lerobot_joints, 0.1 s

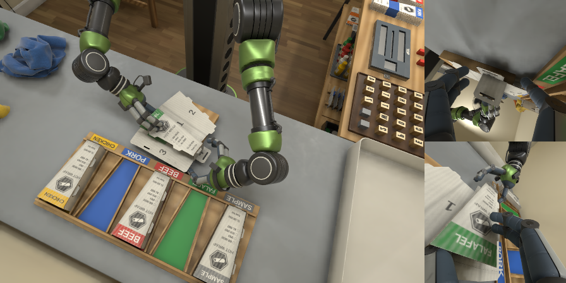R joints -32 28 48 46 -75 -41, 518 268 81, 13 95 -29, 62 14 77, 36, tips 0 -54 146, 12 0 140, -12 0 141. L joints 42 31 42 47 -83 151, 501 420 36, -23 -74 -63, 95 -3 -32, 90, tips 0 54 146, 12 -53 147, -12 -53 147. Torso joints 692. Base. Camera 722 564 676, -40 -21 -89, -59 80 7
{"right_j1.pos": -32.4, "right_j2.pos": 28.2, "right_j3.pos": 47.5, "right_j4.pos": 46.0, "right_j5.pos": -74.7, "right_j6.pos": -40.7, "right_grip.pos": 29, "right_thumb_x.pos": 0.0, "right_thumb_y.pos": -53.8, "right_thumb_z.pos": 145.5, "right_index_x.pos": 11.5, "right_index_y.pos": -0.2, "right_index_z.pos": 140.4, "right_middle_x.pos": -11.5, "right_middle_y.pos": -0.4, "right_middle_z.pos": 140.6, "left_j1.pos": 42.2, "left_j2.pos": 31.5, "left_j3.pos": 42.1, "left_j4.pos": 47.0, "left_j5.pos": -82.8, "left_j6.pos": 151.0, "left_grip.pos": 71, "left_thumb_x.pos": 0.0, "left_thumb_y.pos": 54.1, "left_thumb_z.pos": 145.6, "left_index_x.pos": 11.5, "left_index_y.pos": -53.0, "left_index_z.pos": 147.1, "left_middle_x.pos": -11.5, "left_middle_y.pos": -53.3, "left_middle_z.pos": 146.7, "t1.pos": 691.6, "forward.pos": 0.0, "left.pos": 0.0, "turn_left.pos": 0.0}

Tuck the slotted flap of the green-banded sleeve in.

{"right_j1.pos": -32.5, "right_j2.pos": 28.1, "right_j3.pos": 47.2, "right_j4.pos": 45.7, "right_j5.pos": -74.2, "right_j6.pos": -41.0, "right_grip.pos": 35, "right_thumb_x.pos": 0.0, "right_thumb_y.pos": -61.2, "right_thumb_z.pos": 144.4, "right_index_x.pos": 11.5, "right_index_y.pos": -0.5, "right_index_z.pos": 140.2, "right_middle_x.pos": -11.5, "right_middle_y.pos": 0.2, "right_middle_z.pos": 140.8, "left_j1.pos": 42.5, "left_j2.pos": 31.5, "left_j3.pos": 41.4, "left_j4.pos": 49.1, "left_j5.pos": -83.4, "left_j6.pos": 150.3, "left_grip.pos": 71, "left_thumb_x.pos": 0.0, "left_thumb_y.pos": 54.0, "left_thumb_z.pos": 145.7, "left_index_x.pos": 11.5, "left_index_y.pos": -53.3, "left_index_z.pos": 146.5, "left_middle_x.pos": -11.5, "left_middle_y.pos": -52.8, "left_middle_z.pos": 146.1, "t1.pos": 691.3, "forward.pos": 0.1, "left.pos": 0.0, "turn_left.pos": 0.0}
